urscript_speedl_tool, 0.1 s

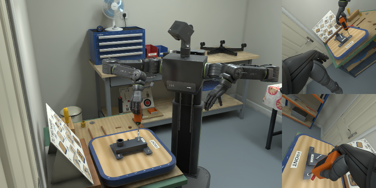R -20 634 1352, 0 100 0, -15 0 -99, 35, tips 14 13 104, 18 60 105, 4 61 105, -10 60 102, -23 55 91. L 366 560 1248, 0 100 0, 92 0 38, 81, tips 13 10 103, 18 -89 104, 3 -90 105, -11 -90 102, -24 -88 86. Base. Camera 890, 0 36 93, 100 1 0

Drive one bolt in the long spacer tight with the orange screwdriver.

speedl(in_tool([-0.006, 0.002, 0.008, 0.00, 0.00, 0.00]), a=5) # right
rq_move(190) # right
set_thumb([0.000, 0.000, 0.000]) # right
set_index([0.000, 0.000, 0.000]) # right
set_middle([0.000, 0.000, 0.000]) # right
set_ring([0.000, 0.000, 0.000]) # right
set_little([0.000, 0.000, 0.000]) # right
speedl(in_tool([0.000, 0.000, 0.000, 0.00, 0.00, 0.00]), a=5) # left
rq_move(0) # left
set_thumb([0.000, 0.000, 0.000]) # left
set_index([0.000, 0.000, 0.000]) # left
set_middle([0.000, 0.000, 0.000]) # left
set_ring([0.000, 0.000, 0.000]) # left
set_little([0.000, 0.000, 0.000]) # left
set_base([0.000, 0.000, 0.00])
